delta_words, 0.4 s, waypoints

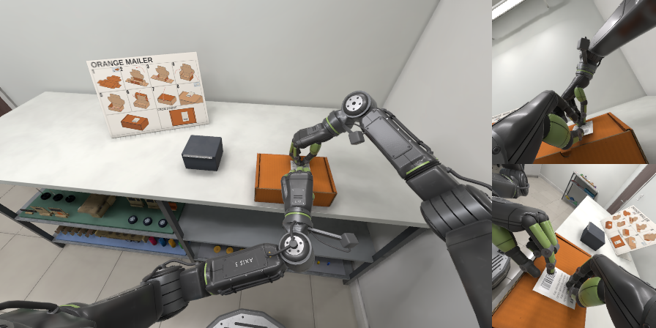R 173 450 440, -2 100 -5, -99 -1 16, 0, tips 15 42 123, 22 51 125, 4 49 124, -13 51 122, -27 53 109. L 169 434 367, 31 53 79, 9 81 -58, 8, tips 16 -30 125, 16 -61 125, 6 -44 74, -10 -40 66, -21 -39 60. Base. Head 7 46. Camera 1337, 0 72 70, 100 0 0

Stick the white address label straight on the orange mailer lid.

R right 1 down 4 near 1 tipaway 0t506538478i497478489m501491495r500500500l500500500 L left 2 up 14 near 20 tipaway 0 close 1t500499500i500499501m500500500r500500499l500500500 B499500500
